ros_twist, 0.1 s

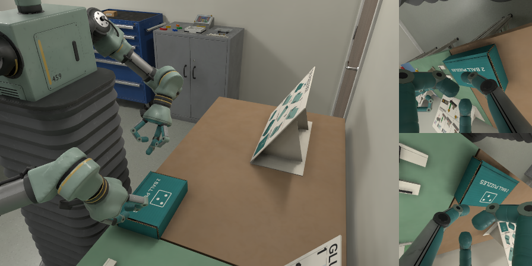R 432 -241 135, 3 47 -88, 6 88 47, 10, tips 0 -1 147, 17 9 108, -17 10 109. L 352 18 134, -4 -62 -79, -6 79 -62, 9, tips 0 0 147, 16 -10 109, -16 -10 108. Base. Camera 787 -655 688, -31 79 -53, 93 36 1

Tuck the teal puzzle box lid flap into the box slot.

finished: true
